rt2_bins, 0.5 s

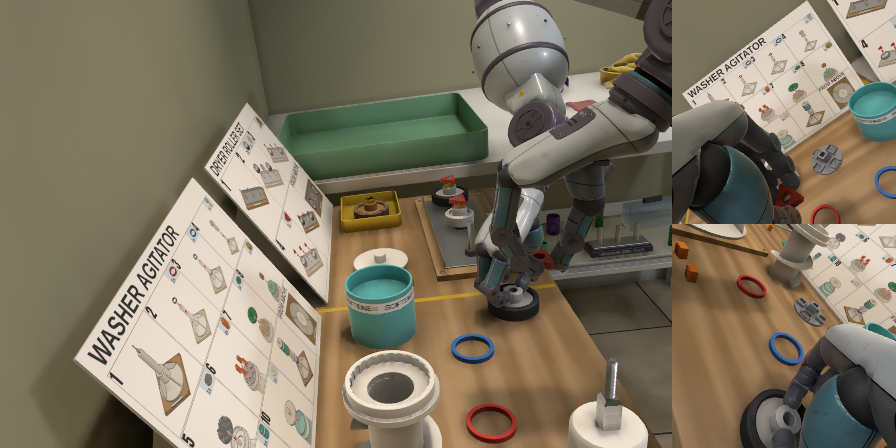R 634 -119 -10, 1 0 -100, 91 42 1, 11, tips 25 34 133, 27 76 135, 9 54 90. L 710 93 185, 7 -2 -100, -95 30 -7, 11, tips 22 -40 153, 35 -75 155, 9 -67 154. Camera 1015 590 502, -17 -90 -41, -96 24 -13

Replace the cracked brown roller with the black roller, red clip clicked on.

0 128 128 158 128 128 128 255 128 130 127 129 125 127 128 128 123 128 128 128 128 128 128 255 128 128 128 128 128 128 128 128 128
